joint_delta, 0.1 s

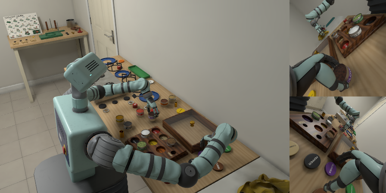R joints 60 47 -36 67 126 -97 -33, 572 -221 86, -1 0 -100, 11 99 0, 70, tips 12 -2 104, 20 80 105, 5 80 105. L joints 45 54 -30 88 118 -88 -25, 514 237 53, 0 0 -100, -22 98 0, 45, tips 12 -9 105, 20 -67 105, 5 -67 105. Torso joints 256. Base. Camera -120 -917 969, 39 77 -51, 88 -47 -4

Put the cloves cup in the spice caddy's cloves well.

R524489512378513464427501t500500500i500500500m500500500 L541520491529557455527485t502480497i499511499m500511498 B500500500
